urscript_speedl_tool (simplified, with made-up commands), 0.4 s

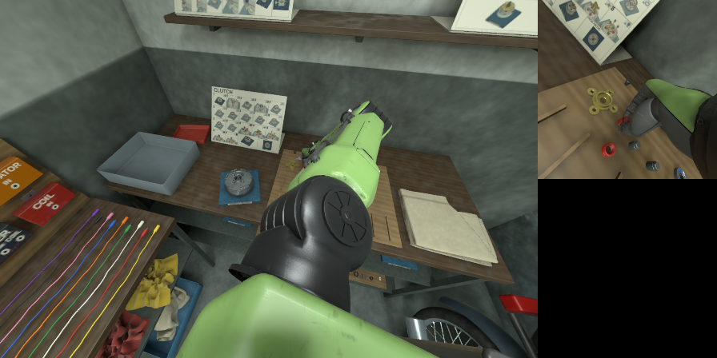R 186 695 633, 0 100 0, -8 0 100, 4, tips 15 33 125, 16 60 126, 6 44 71, -10 40 63. Base. Head -66 52. Camera 727, 0 79 61, 100 0 0

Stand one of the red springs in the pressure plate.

speedl(in_tool([0.000, 0.002, -0.010, 0.06, 0.01, 0.00]), a=5)
rq_move(255)
set_thumb([0.000, 0.000, 0.000])
set_index([0.000, 0.000, 0.000])
set_middle([0.000, 0.000, -0.004])
set_ring([0.000, 0.000, -0.004])
set_base([0.000, 0.000, 0.000])
set_head([0.00, 0.00])
